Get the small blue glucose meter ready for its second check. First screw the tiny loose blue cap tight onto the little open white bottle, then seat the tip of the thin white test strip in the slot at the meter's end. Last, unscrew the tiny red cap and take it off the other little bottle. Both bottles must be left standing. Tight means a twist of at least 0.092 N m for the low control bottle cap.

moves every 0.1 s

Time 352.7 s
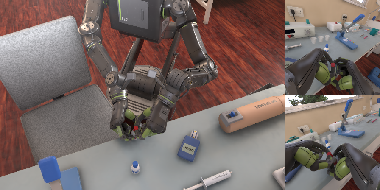C549 R496677356565554447447484417008t518530606i518562608m506545563r490543556l478542551e442652469 L492670357430570491489502599003t518467606i518441608m506456564r491459557l479460552e566677436

L499498503505466501500
L499498503505468501500
L498497502504473501500m500499499r500498499l500499499
L499495501503484500500
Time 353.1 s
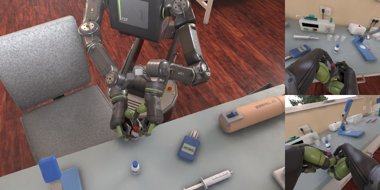C549 R496677356565554447447484417008t518530606i518562608m506545563r490543556l478542551e442652469 L492670357439571465446495584004t517467607i518441608m506455563r490458556l478459551e558679435

L500494501501494500500
L500496501
hold
hold
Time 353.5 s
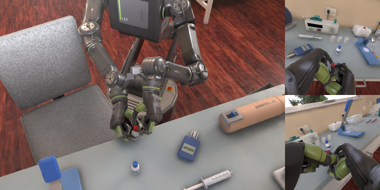C549 R496677356565554447447484417008t518530606i518562608m506545563r490543556l478542551e442652469 L492669357441571462441494581004t518467607i518441608m506455563r490457556l478458551e556678434

hold
L501492500
L504486498500502499500
L508489491499508496500
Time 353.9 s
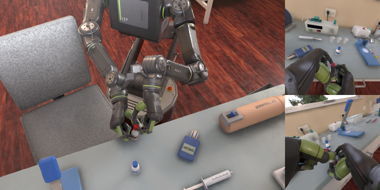C549 R496677356565554447447484417008t518530606i518562608m506545563r490543556l478542551e442652469 L493666356441571463442495582004t518467607i518441608m506455563r490457556l478458551e556676433

L512496483498513494500
L514499478497516493500
L515502477497516492500
L514508478498514493500
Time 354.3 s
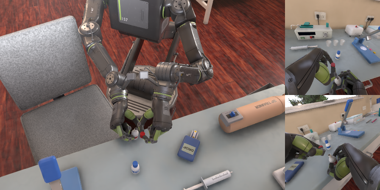C549 R496677356565554447447484417008t518530606i518562608m506545563r490543556l478542551e442652469 L499666348442577473462503592004t518467607i518441608m506455563r490457556l478458551e560672432

L512515481498512495500
L509521487498507497500
L507523492
L504520496
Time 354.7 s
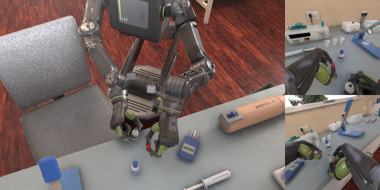C549 R496677356565554447447484417008t518530606i518562608m506545563r490543556l478542551e442652469 L503675341443579479473506596004t518467607i518441608m506455563r490457556l478458551e562673433

L502514497
L501507499
hold
hold
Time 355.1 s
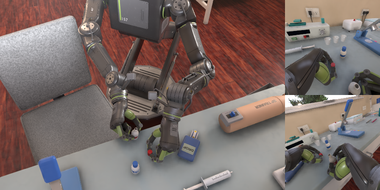C549 R496677356565554447447484417008t518530606i518562608m506545563r490543556l478542551e442652469 L504679340443579479472506596004t518467607i518441608m506455563r490457556l478458551e563674434

hold
L499502501
L499505501t499496498i501506497
Lt500498499i501502499
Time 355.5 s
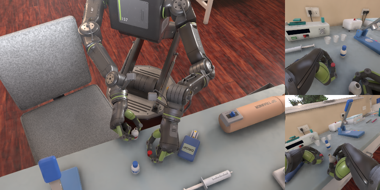C549 R496677356565554447447484417008t518530606i518562608m506545563r490543556l478542551e442652469 L504681340443579478472506596004t518467607i518441608m506455563r490457556l478458551e563675434

Lt500501500i500499500
Lt501504501i500497500
Lt500506501i499495500
Lt500506501i499493499m500501505r500502504l500501504
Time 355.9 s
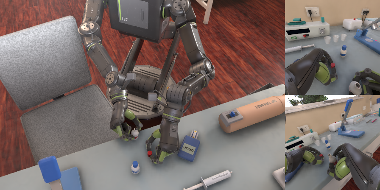C549 R496677356565554447447484417008t518530606i518562608m506545563r490543556l478542551e442652469 L504681340443579478472506596011t518472607i518437608m506455563r490457556l478458551e563675434

Lt499502499i499496499m500502507r500501504l500501503
Lt500499499i500498500m500501508r500502507l501502506
Lt500498499m500500506l500500503
Lm500500505r500500504l500500503
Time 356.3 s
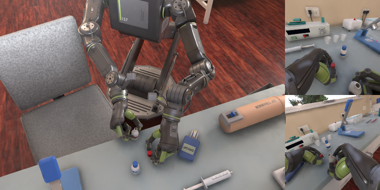C549 R496677356565554447447484417008t518530606i518562608m506545563r490543556l478542551e442652469 L504681340443579478472506596012t518472606i518434608m506456572r490460563l478460556e563675434

Lr500500502l500500502
Lr500500502
hold
L500498501r500500502l500500501
L500491501
L499483502
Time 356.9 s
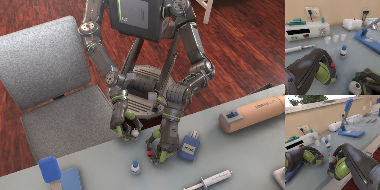C549 R496677356565554447447484417008t518530606i518562608m506545563r490543556l478542551e442652469 L504680340443579479472506596011t518471606i518434608m506457574r490459566l478460559e562674434

L498477508500501504500
L497476515499503508500i500501500l501501501
L496482522499505511500t500497499i500503499m500500499r500500499l501501500e517506508
L494490527499507514500t499500500i500501500m500500501r500501500l501501501
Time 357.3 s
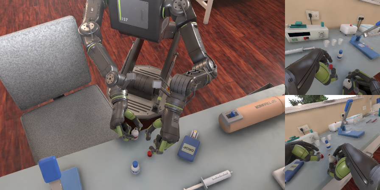C549 R496677356565554447447484417008t518530606i518562608m506545563r490543556l478542551e442652469 L503671344436574480475505597011t518471606i518434608m506457574r490459566l479461559e566675435

L494493528498507515500t500497499i500503499m500500499r500500499l500500499
L493494526498506514500t500500501i500500501m500500501r499500500l500500501
L488497520499505511500i499500500r499500500
L485501512500504508500i500499500r500500501l500500501
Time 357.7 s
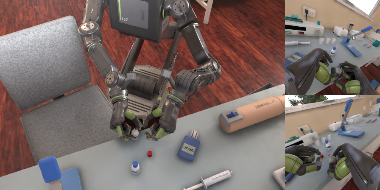C549 R496677356565554447447484417008t518530606i518562608m506545563r490543556l478542551e442652469 L498668357419557486484502599008t517470607i518436608m506457574r490460566l479461560e572682441

L484503505
L486502501
L492501500
Lr500500499
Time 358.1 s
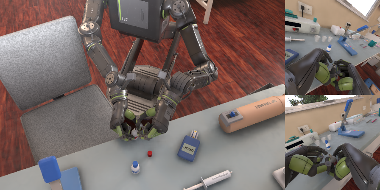C549 R496677356565554447447484417008t518530606i518562608m506545563r490543556l478542551e442652469 L493670358417554487485501599009t517470607i518436608m506457575r490460567l478461560e569683441

hold
hold
L496500501499505500500
L493502500498509501500
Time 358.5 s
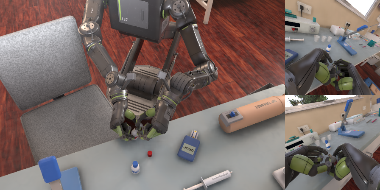C549 R496677356565554447447484417008t518530606i518562608m506545563r490543556l478542551e442652469 L492670358417554489488502599009t517470607i518436608m506457575r490460566l478461560e569683441

L493502500499508501500
L495501500499506500500
L497500501
hold
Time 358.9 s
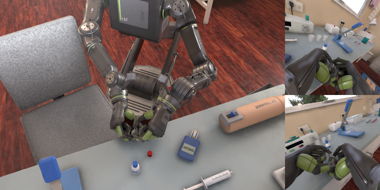C549 R496677356565554447447484417008t518530606i518562608m506545563r490543556l478542551e442652469 L490671358416554496498503600009t518470607i518436608m506457575r490460566l478461560e568683440

hold
Lt500495499i500505500
hold
Li501505500
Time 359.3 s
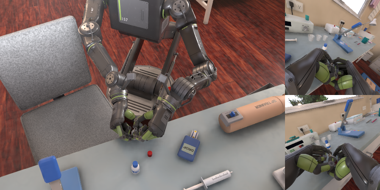C549 R496677356565554447447484417008t518530606i518562608m506545563r490543556l478542551e442652469 L490671358416554496497503600003t518466606i518439608m506457575r490460566l478461560e568683440

Lt500498500i501505500
Li501505500
Lt500499500i500505500
Lt500502500i500501500
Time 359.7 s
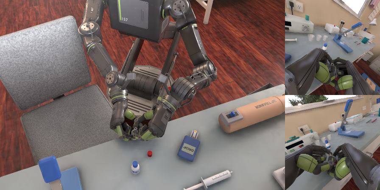C549 R496677356565554447447484417008t518530606i518562608m506545563r490543556l478542551e442652469 L490671358416554496497503600000t517465606i519443609m506457575r490460566l478461560e568683440

Lt500499499i500502498m500500499l500500499
Lt501497498i501504497m500500497r500500497l501500497
Lt501495497i501506496
Lm500500497r500500497l501499497
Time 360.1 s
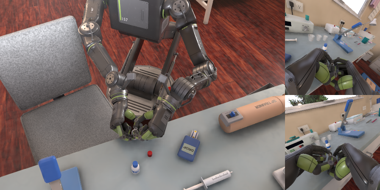C549 R496677356565554447447484417008t518530606i518562608m506545563r490543556l478542551e442652469 L490671358416554496497503600000t518465605i519444607m507457572r490460563l479461557e568683440

Lt500495498i501506497m500500497r500500497l501499497
Lt500496499i501505498m500500497
Lt500498500i501504499m500500497r500500497l500500498
Lt500499500i500503499m500500497l500500498
Rt500507497i501491496 Lr500499498l500499499
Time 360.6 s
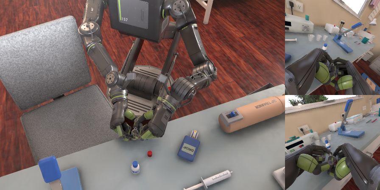C549 R496677356565554447447484417008t518530606i518562608m506545563r490543556l478542551e442652469 L490671358416554496497503600000t517465606i519444608m507457568r490460560l479460554e568683440

Rt500502499i500497499 Lm500499498
Rt500499500i500501500 Lr500498499
Rt500496500i500503500 Lt501498499i501504498
Rt500494502i500504500 Lt501497499l500500499
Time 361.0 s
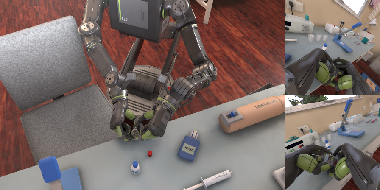C549 R496678356565554447447484417011t518529606i518564609m506545563r490543556l478542551e442652469 L490671358416554496497503600000t517465606i519444608m507456566r490458559l479459554e568683440

Rt499490501i499509499m500499505r500498503l500498503 Lm500500499r499499499
Rt499493500i499507499m500498507r500499503l500499503 Lt500496498i501505498
Rt499498499m500498508r500498507l501498506 Lm500500498r500500499l500499499
Ri499500500m500500506r500499503l500499503 Lt500495498r500500499
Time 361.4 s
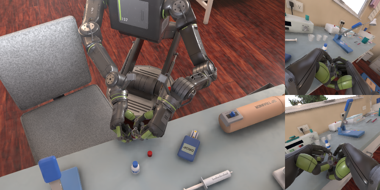C549 R496678356565554447447484417021t517521607i517572608m506542570r490541561l479540555e442652469 L490671358416554496497503600000t517465606i519445608m507456564r490458558l478459552e568683440

Ri500499500m500501504 Ll500499499
R499498502m500501503r500500502l500500502 Lr500499499
R496498504t500501500r500500503 L500498500501500496500t501495498m500499499r500499499l500500499
R493497507 L499497499503500492500
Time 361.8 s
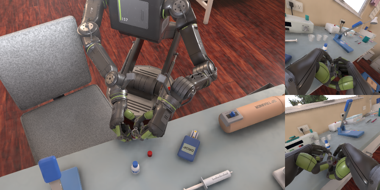C549 R495678356565554447447484417020t517522607i517571608m506543574r490541563l478540557e440652469 L490671357417556496498503600000t517465606i519445608m507455564r490457557l478458551e568682440

R489496510r500500502l500500502 L499496500503500491500i501505497
R488495512 L499496501502500492500
R488495511r500499501 L500497500501500494500
R490495509r500499501l501499501 L500498500501500496500
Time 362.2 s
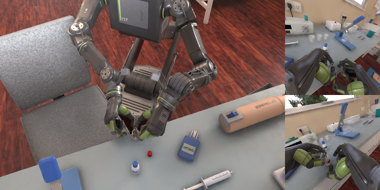C549 R490676360565554447446484417020t517522607i517571608m506543574r490541565l478540559e430652470 L491671357424565499498499600000t517465606i520445608m507455563r490457556l478458551e566678436

R494497506 Lt501494498
R498498503 Li500506497
hold
hold
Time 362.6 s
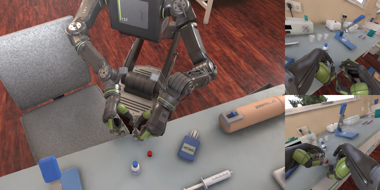C549 R489676361565554447446484417020t517522607i517571608m506543574r490540566l479539560e428652471 L491671357425566499497499600000t518465606i519445608m507455563r490457556l478458551e566677436

R496489505 Lt501494497
R492477508
R488467511501500501500 L499498502
R486462513502500502500 L499497501
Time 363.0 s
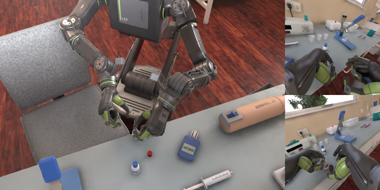C549 R485666364565556448446484417020t517522607i517571608m506543574r490540566l479539560e422647472 L491671357425566499498499600000t518465606i519445608m507455563r490457556l478458551e566677436

R482460515505501505500 L499492497
R480461517508502509500 L497488492500499500500
R479461519510503511500 L489489486500494500500
R478463519511503512500 L481493481500489500500
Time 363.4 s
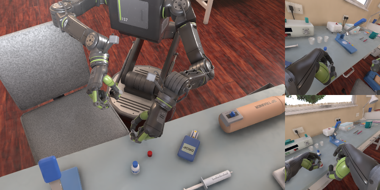C549 R476650372554570453445487417020t517522607i517571608m506543574r490540566l479539560e415631475 L487667352425566495492498600000t518465606i519445608m507455563r490457556l478458551e562674433

R475464518510502511500 L476496478500486500500
R473467518509502509500 L475499478500485500500
R469476517506501506500 L475499478499484500500
R466484516503500504500 L475499477499484500500
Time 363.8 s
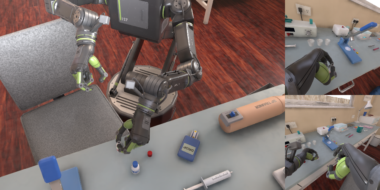C549 R462639379544581460445489417020t517522607i517571608m506543574r490540566l479539560e411619479 L477667340428566478470499595000t518465606i519445608m507455563r490457556l478458551e548671430

R467490513 L474500478500485499500
R472492511 L475500479500485500500
R478494509 L479500482500487500500
R483495508 L484503486500490500500
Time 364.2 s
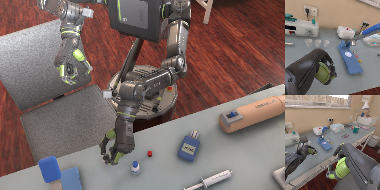C549 R451636383543581461445489417020t517522607i517571608m506543574r490540566l479539560e402618485 L467668331434566465452498588000t518465606i519445608m507455563r490457556l478458551e531664428

R490497505 L490506492499494500500
L496508498499497500500
L500506500
hold
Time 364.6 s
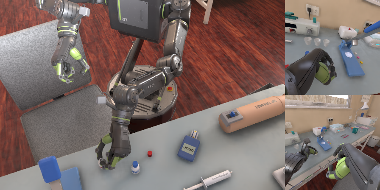C549 R449636383543581461445489417020t517522607i517571608m506543574r490540566l479539560e400618486 L466671329435566462448499585000t518465606i519445608m507455563r490457556l478458551e527662429

hold
hold
L500501502
L500502501t501496498i501505497
L501501501t500499499i500502499
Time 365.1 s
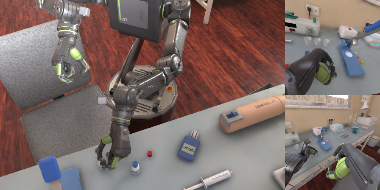C549 R449636383543581461445489417020t517522607i517571608m506543574r490540566l479539560e400618486 L466671329435566462448499585000t518465606i519445608m507455563r490457556l478458551e527663429

Lt500501500i500499500
L500500501t500503501i500497500
Lt500505501i500495500
Lt499511500i498487499m500501505r500502503l501502502
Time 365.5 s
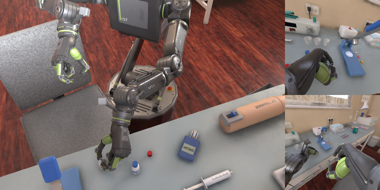C549 R449636383543581461445489417020t517522607i517571608m506543574r490540566l479539560e400618486 L466672329435566462448499585006t518469607i519441608m507455563r490457556l478458551e527663429

Lt499508501i498489500m500502507r500501503l501503503
Lt500503500i499494500m500502507r500502506l501502506
Lt500499500m500500506r500501503
Lm500500504l500500503
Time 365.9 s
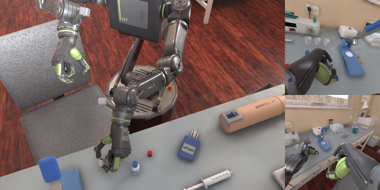C549 R449636383543581461445489417020t517522607i517571608m506543574r490540566l479539560e400618486 L466672329435566462448499585015t517474607i517432608m507456572r490459562l479461557e527663429

Lm500500503r500500502l500500502
Ll500500502
Lr500500502
L500497501r500500502l500500502
L502491502
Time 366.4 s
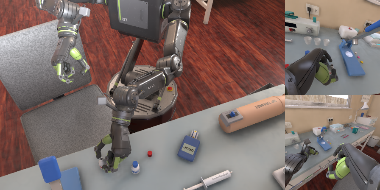C549 R449636383543581461445489417020t517522607i517571608m506543574r490540566l479539560e400618486 L466671329435566462448499585014t517474607i517432608m507457574r490459564l478461559e527663429

L503484503r500500502
L506475505r500501501
L510470507l501500500e510489495
L516468511
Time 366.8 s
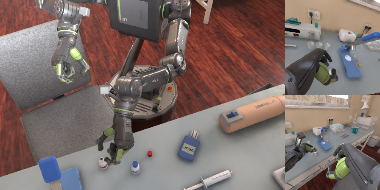C549 R449636383543581461445489417020t517522607i517571608m506543574r490540566l479539560e400618486 L469661331436566461448499585014t517474607i517432608m507457574r490460566l479461560e529660427

L521468514
L523471515
L523473514
L521475513
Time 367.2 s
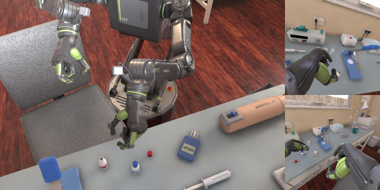C549 R449636383543581461445489417020t517522607i517571608m506543574r490540566l479539560e400618486 L478650336436566461448499585014t517474607i517432608m507457574r490460566l479461560e538659426

L517478512
L514482510
L511486508
L506492504
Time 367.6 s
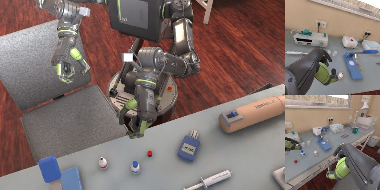C549 R449636383543581461445489417020t517522607i517571608m506543574r490540566l479539560e400618486 L485642340436566462448499585014t517474607i517432608m507457574r490460566l479461560e543658426

L501496502
hold
hold
hold
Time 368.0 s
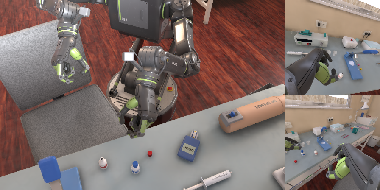C549 R449636383543581461445489417020t517522607i517571608m506543574r490540566l479539560e400618486 L485642340435566462448499585014t517474607i517432608m507457574r490460566l479461560e543658426

hold
hold
hold
hold
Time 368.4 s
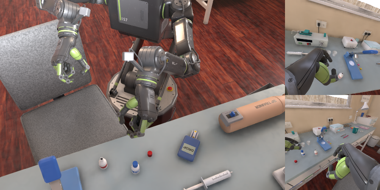C549 R449636383543581461445489417020t517522607i517571608m506543574r490540566l479539560e400618486 L485642340435566462448499585014t517474607i517432608m507457574r490460566l479461560e543658426

done
